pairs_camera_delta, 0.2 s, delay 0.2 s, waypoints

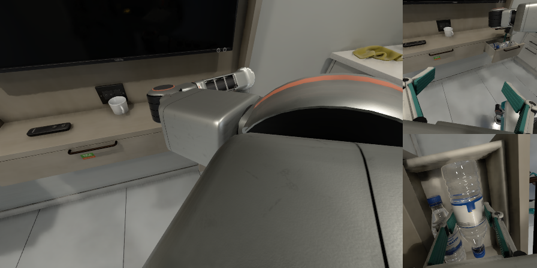R 169 -4 806, 3 79 61, 28 58 -76, 61. L -317 188 194, 17 -25 95, 96 27 -9, 144. Camera 1243, 0 -72 -69

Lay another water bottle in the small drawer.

R: position x=+0 y=+31 z=+24 rotation rx=+0.5 ry=-0.5 rz=+0.5 grip=+10 | L: position x=+0 y=+0 z=+0 rotation rx=+0.1 ry=+0.0 rz=+0.0
